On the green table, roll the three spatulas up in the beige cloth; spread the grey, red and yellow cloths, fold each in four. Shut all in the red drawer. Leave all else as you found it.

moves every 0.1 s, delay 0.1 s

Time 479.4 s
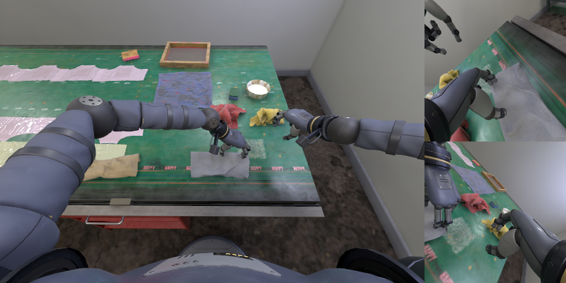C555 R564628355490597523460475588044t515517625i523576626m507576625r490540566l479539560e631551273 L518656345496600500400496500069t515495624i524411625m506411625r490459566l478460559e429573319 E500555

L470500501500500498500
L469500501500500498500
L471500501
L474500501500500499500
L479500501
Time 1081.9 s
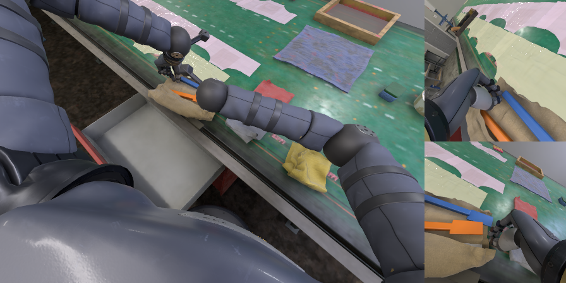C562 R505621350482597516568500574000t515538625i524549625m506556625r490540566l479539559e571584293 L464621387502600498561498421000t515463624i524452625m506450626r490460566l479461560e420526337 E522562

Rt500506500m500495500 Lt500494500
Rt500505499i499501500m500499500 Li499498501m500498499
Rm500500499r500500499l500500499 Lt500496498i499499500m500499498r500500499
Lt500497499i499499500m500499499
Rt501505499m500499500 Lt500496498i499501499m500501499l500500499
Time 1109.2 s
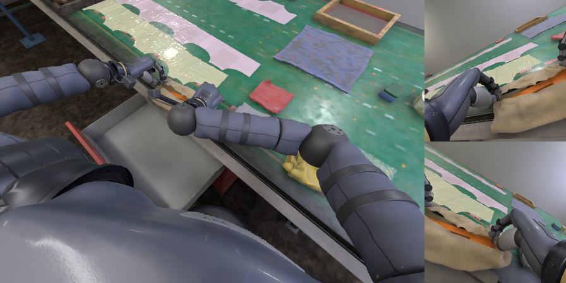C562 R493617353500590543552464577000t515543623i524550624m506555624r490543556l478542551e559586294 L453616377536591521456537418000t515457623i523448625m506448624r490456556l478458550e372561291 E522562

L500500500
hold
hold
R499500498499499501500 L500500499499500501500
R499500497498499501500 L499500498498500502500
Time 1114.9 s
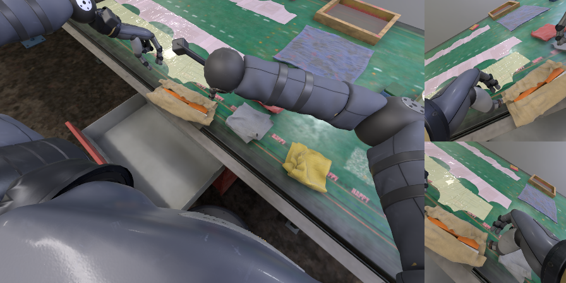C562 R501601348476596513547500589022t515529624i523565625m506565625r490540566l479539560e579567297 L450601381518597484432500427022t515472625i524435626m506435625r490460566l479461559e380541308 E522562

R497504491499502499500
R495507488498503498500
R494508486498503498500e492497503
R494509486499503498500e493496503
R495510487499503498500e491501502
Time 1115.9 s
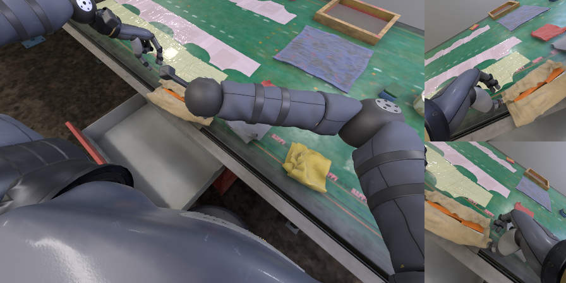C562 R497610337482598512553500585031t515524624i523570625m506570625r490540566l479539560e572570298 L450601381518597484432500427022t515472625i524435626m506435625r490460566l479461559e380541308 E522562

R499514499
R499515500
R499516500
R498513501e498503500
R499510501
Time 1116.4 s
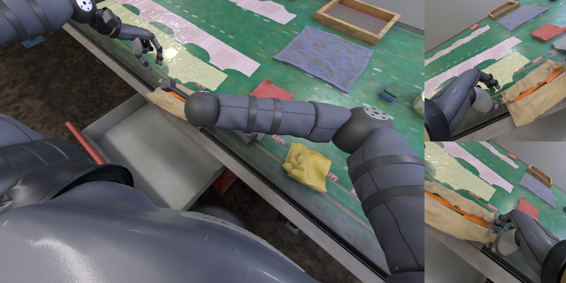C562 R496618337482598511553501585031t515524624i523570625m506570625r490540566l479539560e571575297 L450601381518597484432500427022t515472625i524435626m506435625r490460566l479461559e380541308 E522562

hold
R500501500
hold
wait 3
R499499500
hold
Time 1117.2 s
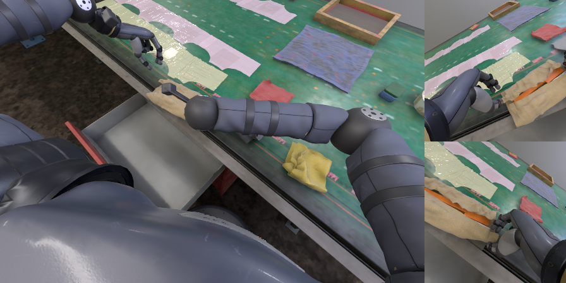C562 R496620337482598511553501585031t515524624i523570625m506570625r490540566l479539560e571575297 L450600381518597484432500427022t515472625i524435626m506435625r490460566l479461559e380541308 E522562

hold
hold
R500501499500502500500t500506500i500495500m500495500
R501501498500504500500
R501501497501505499500t500506500i500495500m500494500
R501501497501506499500t500505500i500495500m500494500
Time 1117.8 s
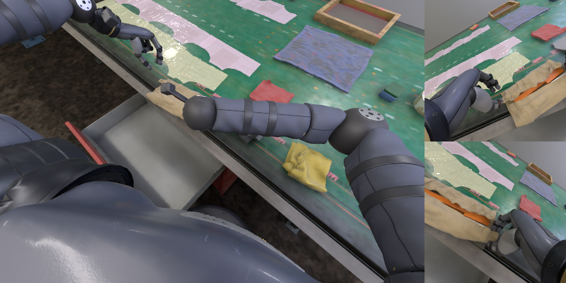C562 R496621337482598511556501583024t515528625i523566625m506566626r490540566l479539560e570575297 L450600381518597484432500427022t515472625i524435626m506435625r490460566l479461559e380541308 E522562

R501501497500506500500t500504500i500495500m500494500
R501501498500504500500t500505500i500495500m500494500
R501501499500502499500t500505500i500495500m500494500
Rt500505500i500495500m500494500
Rt500505500i500494500m500494500
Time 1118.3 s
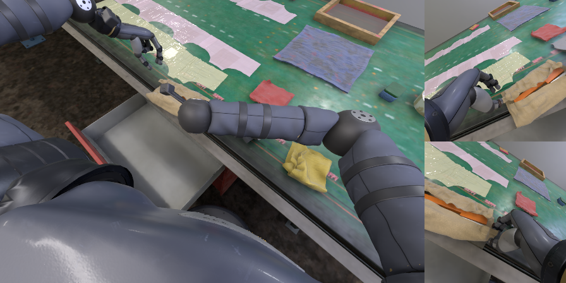C562 R496621336485598513563499578007t515536625i523558626m506556626r490540566l479539560e567577297 L450600381518597484432500427022t515472625i524435626m506435625r490460566l479461559e380541308 E522562

Rt500505500i500494500m500494500
Rt500505500i500494500m500494500
Rt500506500i500493499m500494500
Rt500508499i500493498m500495499
Rt500508497i499495498m499495497
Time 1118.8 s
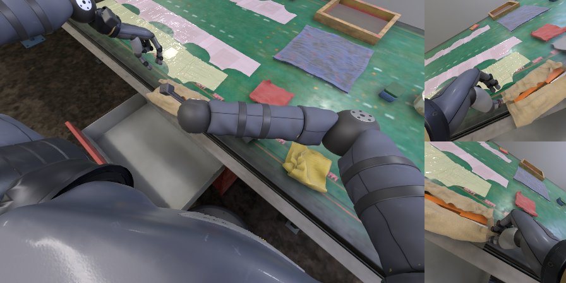C562 R496621336485598513563499578000t515538626i524552626m507551627r490540566l479539560e567577297 L450600381518597484432500427022t515472625i524435626m506435625r490460566l479461559e380541308 E522562

Rt501515495i498494498m499491495r500500498l500500498
Rt501517494i497493498r500500497l501500497
Rm499491495
Ri498493497r500500497l501501497
Rt502518494m498490495r500500497
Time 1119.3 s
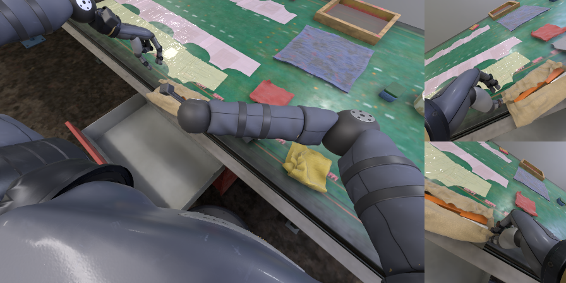C562 R496621336485598513563499578000t515539626i524549625m508550627r490540564l479539557e567577297 L450600381518597484432500427022t515472625i524435626m506435625r490460566l479461559e380541308 E522562

Rl500500498
Rr500500497l500500498
Rt501519493i497493497l500500498
R500499500r500500497l500501498
R500498500i497492497l500501498
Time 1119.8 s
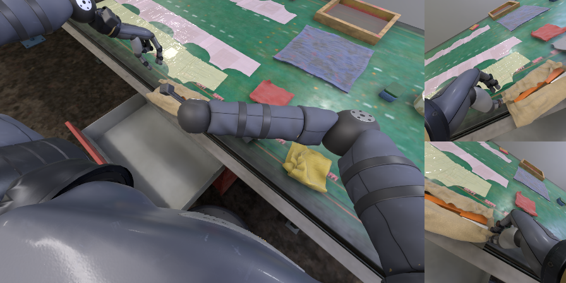C562 R496621336485598513563499578000t515539626i524549625m509550627r491540559l479540553e567577297 L450600381518597484432500427022t515472625i524435626m506435625r490460566l479461559e380541308 E522562

R500496500500500501500t501520493m496489494r499501498
R500494501l500501499
R501493501t502521492l500501499
R500493501r500501499
R500494502i496491496r500502499
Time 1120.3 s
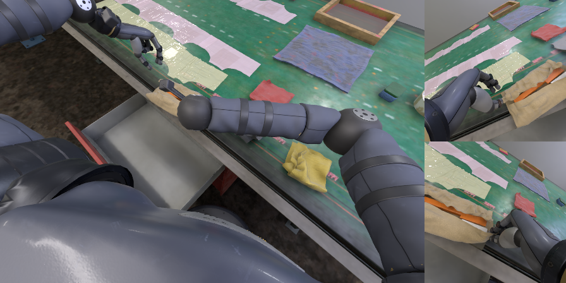C562 R496618336484598513563500578000t514543625i525549625m504544624r490541557l478542551e568576297 L450600381518597484432500427022t515472625i524435626m506435625r490460566l479461559e380541308 E522562

R500494503t502518493
R501493503500499501500i496490496m501494497
R501493503500498501500t503518493
R501494503500498500500t503519492
R501496503m502494496
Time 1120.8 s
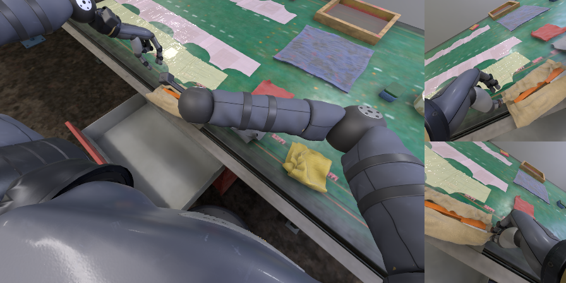C562 R496615338483598513561500579000t514543625i524550626m503544624r490543556l478542551e568574298 L450600381518597484432500427022t515472625i524435626m506435625r490460566l479461559e380541308 E522562

R501497503500499500500i496489495
hold
Rt503520491i497488495
hold
hold
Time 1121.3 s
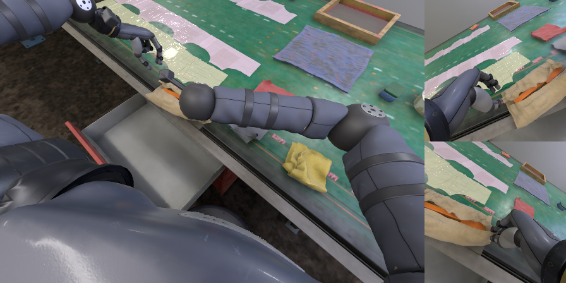C562 R497614339483598513560500580000t514544624i525551626m503544624r490543556l478542551e569573298 L450600381518597484432500427022t515472625i524435626m506435625r490460566l479461559e380541308 E522562

hold
hold
R500498500 L502501498t500506500i500494500m500494500
L503503495500499500500
R499497500 L504505492500498500500
R499496499 L504505491500498500500
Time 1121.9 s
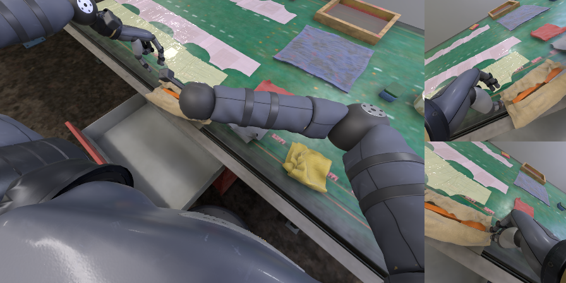C562 R496613339483598513560500580000t515546623i527550626m503543624r490543556l478542551e569573298 L451601380518597484433500426032t515477625i524430626m506430625r490460566l479461559e379541307 E522562

R499495499501500501500e501495501 L504506490500498500500
R499496500 L505506490500497500500
R500496500e501492502 L505506490
R499496500e502492502 L505506490500498500500
R499496500501499500500e501491502 L505506489500498500500
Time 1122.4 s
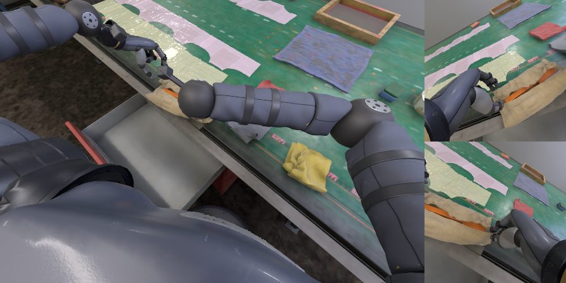C562 R496611339482597514560500580000t515546623i527550626m503543624r490543556l478542551e569571299 L453605375519597485436500423034t515477625i524429626m506429625r490460566l479461559e377544305 E522562

R499496499e501490502 L505506489500498500500
R499495499500500501500e500491502 L505506490500498500500
R499496500e500496501 L505506491500498500500
R500497500 L504505492499498500500
R500497500501500500500 L503503494499498500500
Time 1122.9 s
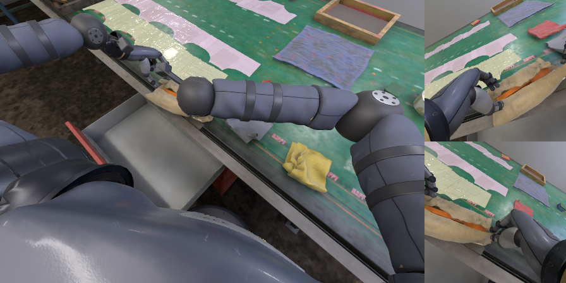C562 R495609338481597514560500580000t515546623i527550626m503543624r490543556l478542551e569566299 L456608369519597485439500421034t515477625i524429626m506429625r490460566l479461559e376548302 E522562

L502502496500499500500
hold
hold
hold
R499500499500500501500 L503497497499500499500
R499500497501500502500 L505495494498499497500
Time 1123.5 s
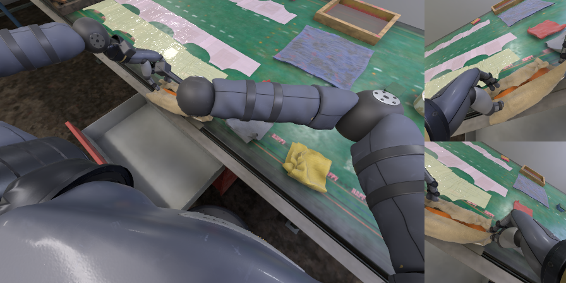C562 R495608338481597515560500580000t515546623i527550626m503543624r490543556l478542551e569566299 L456609368520597485440500420034t515477625i524429626m506429625r490460566l479461559e375548301 E522562

R499500496502500503500 L508494491497499495500
R499500496502500504500 L510494489496499495500
R499500496502500503500 L511495489496499495500
R499500496502500503500 L511496489497499495500
R498500496502500503500 L510498489497499495500
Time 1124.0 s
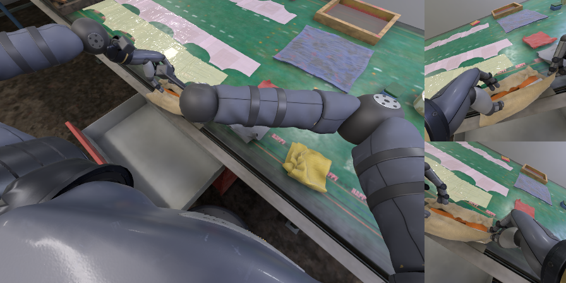C562 R494608337475595518559500580000t515546623i527550626m503543624r490543556l478542551e571568299 L462606362528594479442500419034t515477625i524429626m506429625r490460566l479461559e375550300 E522562

R498500497502500502500 L510499489497499495500
R499500498 L511499489497499496500
R499500498 L511500490497499496500
R499499498 L511502490497500496500
R499499498 L510504490497500497500
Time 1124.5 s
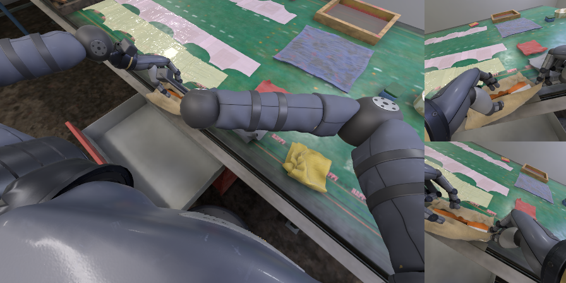C562 R493608335473594520560500580000t515546623i527550626m503543624r490543556l478542551e571569298 L468606356536590475443500418034t515477625i524429626m506429625r490460566l479461559e374551299 E522562

R499500499 L511506490498500497500
R499500499 L511508491498500497500
R499500499 L508508493499500498500
L506506494499500499500
L504503496
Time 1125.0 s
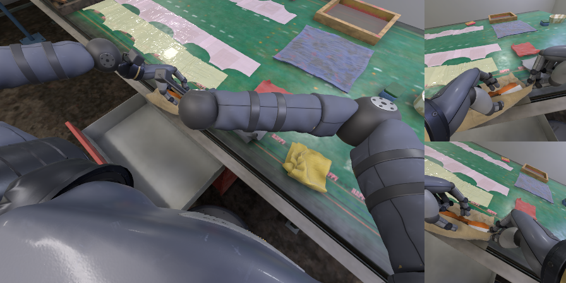C562 R492608335473594520560500580000t515546623i527550626m503543624r490543556l478542551e570569298 L473609351541587472443500418034t515477625i524429626m506429625r490460566l479461559e375549301 E522562

hold
L500500500
hold
hold
hold
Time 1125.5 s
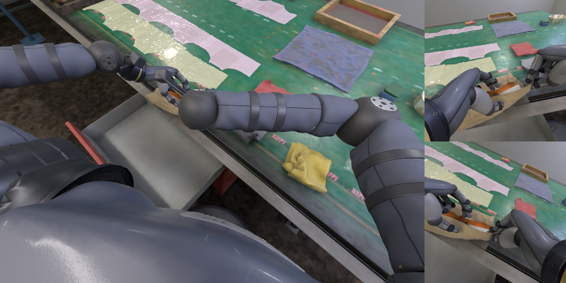C562 R493608335473594520560500580000t515546623i527550626m503543624r490543556l478542551e570569298 L474610351541587471443499418034t515477625i524429626m506429625r490460566l479461559e376549302 E522562

L500502500
L500504499
L500506499
L500508498
L500508498500500499500
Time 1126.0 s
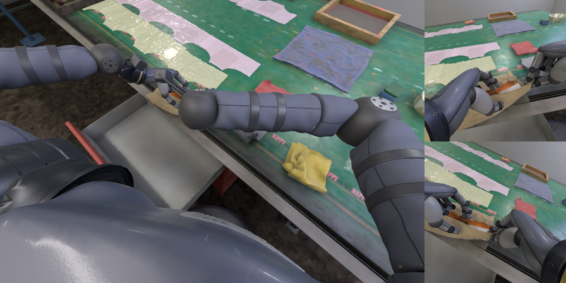C562 R493608335473594520560500580000t515546623i527550626m503543624r490543556l478542551e570569299 L474612350541587471443499418034t515477625i524429626m506429625r490460566l479461559e376548302 E522562

L501508498
L500508499501500500500
L500508498
L500507498
L500505499
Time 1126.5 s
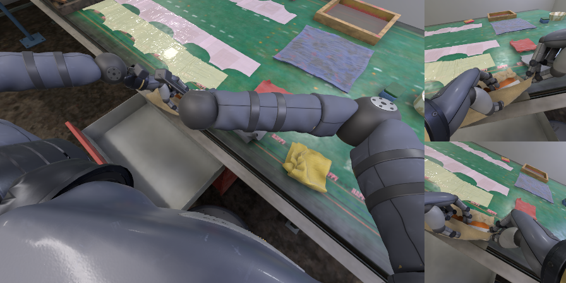C562 R493608335473594520560500580000t515546623i527550626m503543624r490543556l478542551e570569298 L474616349541587472443500418034t515477625i524429626m506429625r490460566l479461559e376548303 E522562

hold
hold
hold
L500500499t500493500i500507500m500508500
L499500499m500510500
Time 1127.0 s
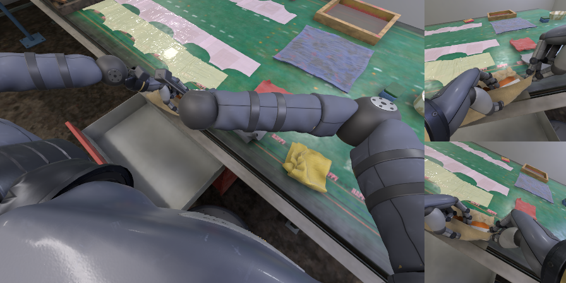C562 R493608335473594520560500580000t515546623i527550626m503543624r490543556l478542551e570569298 L474617349541587472443500418033t515477625i524429626m506429625r490460566l479461559e377547303 E522562

L499500498t500493500i500507500m500505500
L499500498m500502500
L499500499t500494498i499504499m500502499
L499500499t500497500i500502500m500503500
L499500499t500495499i499504499m500503499
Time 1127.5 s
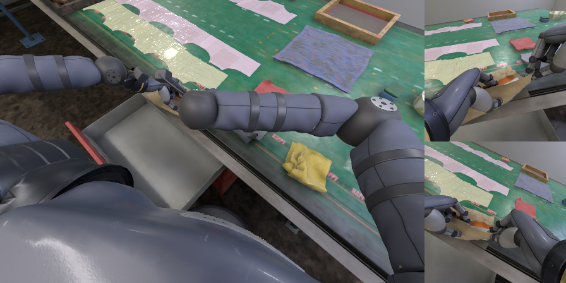C562 R493608335473594520560500580000t515546623i527550626m503543624r490543556l478542551e570569298 L473618349541587472443500418014t515467624i524438625m506438625r490460566l479461559e376549302 E522562

L499500498t501491497i499506498m500504498r500500497l500499498
Lt500501500i500499500m500500501r500500501l500500501
Li501497501m500499501r500500501l500500501
Li501497501
hold
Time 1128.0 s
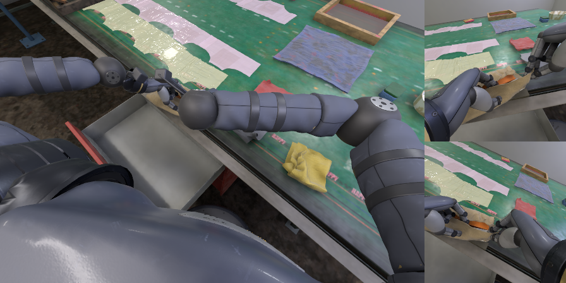C562 R493608335473594520560500580000t515546623i527550626m503543624r490543556l478542551e571569298 L473618348541587472443500418012t515466624i524439625m506439625r490460566l478461560e375549301 E522562

hold
L498500501
L497500503500500501500
L495500504501500502500
L494500505502500503500
L494500505502500503500
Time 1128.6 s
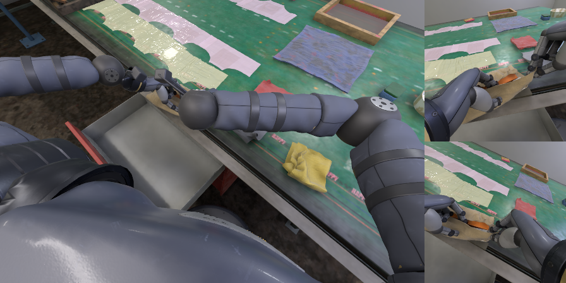C562 R493608335473594520560500580000t515546623i527550626m503543624r490543556l478542551e570569298 L471618350539588473443500418013t515467624i524440625m506439625r490460566l478461560e375550301 E522562

L494499505502500503500
L494499505502500503500
L493500505502500503500
L493500505502500502500
L494500505502500502500
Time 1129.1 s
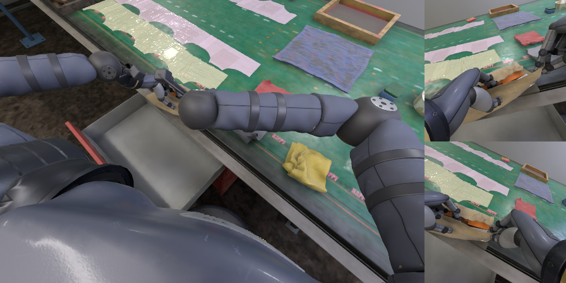C562 R493608335473594520560500580000t515546623i527550626m503543624r490543556l478542551e570569298 L467618353534591476443500418013t515467624i524440625m506439625r490460566l478461560e375551300 E522562

L494500505502500503500
L494499505502500503500
L494499505502500503500
L494500504502500503500
L494500504502500503500
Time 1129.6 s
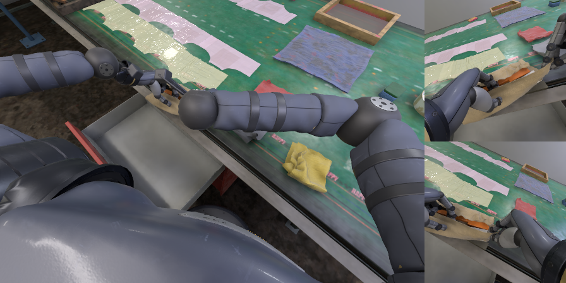C562 R493608335473594520560500580000t515546623i527550626m503543624r490543556l478542551e570569298 L463618356530593480443500418013t515467624i524440625m506439625r490460566l478461560e374552298 E522562

L494500505502500503500
L495500504501500503500
L496500503501500502500
hold
hold
